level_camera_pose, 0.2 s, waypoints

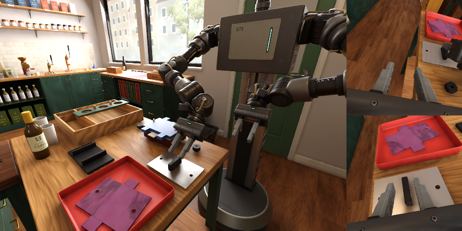R 6 321 449, -53 59 -62, -76 0 65, 36. L 228 273 466, -54 54 -65, -77 0 64, 38. Camera 382, -1 38 92, 100 2 0
R502580362447559438424500565036 L557568366446554435423500564038

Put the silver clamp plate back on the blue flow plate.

R500585361 L557568367
